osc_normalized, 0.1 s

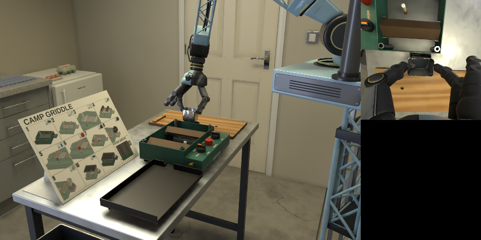R 635 164 140, -6 25 -97, 94 35 4, 62, tips 0 -44 176, 30 113 166, 0 42 178, -30 113 166. Base. Camera -452 1228 611, 70 -64 -33, -68 -74 -1

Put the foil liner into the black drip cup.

[0.003, 0.001, -0.026, 0.000, 0.000, 0.000, 0.37, 0.000, 0.000, 0.000, 0.000, 0.000, 0.000, 0.000, 0.000, 0.000, 0.000, 0.000, 0.000, 0.000, 0.000, 0.000]
